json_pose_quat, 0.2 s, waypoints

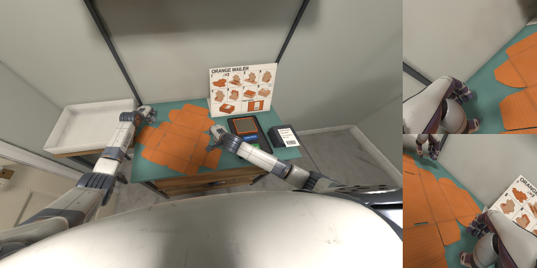R 510 -139 902, 24 5 -97, 95 20 24, 40, tips 15 19 125, 21 74 126, 4 74 126, -12 75 122, -27 77 109. L 712 218 902, 23 -5 -97, -95 20 -24, 39, tips 15 -20 124, 21 -74 126, 4 -74 126, -12 -75 122, -27 -77 109. Base. Head -9 57. Camera 119 -11 1568, 53 -8 -84, -15 -99 0
{"right": {"position": [0.510, -0.139, 0.902], "rotation": [0.076, 0.626, 0.770, 0.096], "gripper": 0.040, "thumb": [0.015, 0.019, 0.125], "index": [0.021, 0.074, 0.126], "middle": [0.004, 0.074, 0.126], "ring": [-0.012, 0.075, 0.122], "little": [-0.027, 0.077, 0.109]}, "left": {"position": [0.712, 0.218, 0.902], "rotation": [0.076, -0.625, 0.771, -0.095], "gripper": 0.039, "thumb": [0.015, -0.020, 0.124], "index": [0.021, -0.074, 0.126], "middle": [0.004, -0.074, 0.126], "ring": [-0.012, -0.075, 0.122], "little": [-0.027, -0.077, 0.109]}, "base": [0.000, 0.000, 0.000], "head": [-0.151, 1.001]}

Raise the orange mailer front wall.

{"right": {"position": [0.507, -0.141, 0.886], "index": [0.021, 0.075, 0.126], "middle": [0.004, 0.075, 0.126]}, "left": {"position": [0.711, 0.219, 0.886]}, "head": [-0.150, 1.000]}
